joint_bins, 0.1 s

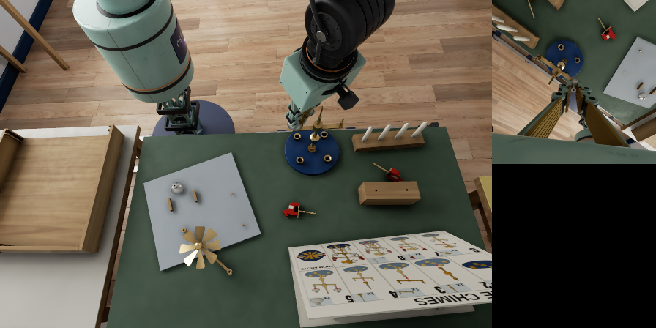R joints 41 40 112 5 39 12, 529 -406 1009, -11 17 -98, -84 -54 0, 12. Torso joints 239. Camera 466 -801 1602, -10 41 -91, 99 3 -10

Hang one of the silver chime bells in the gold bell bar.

128 129 128 128 127 128 1 128
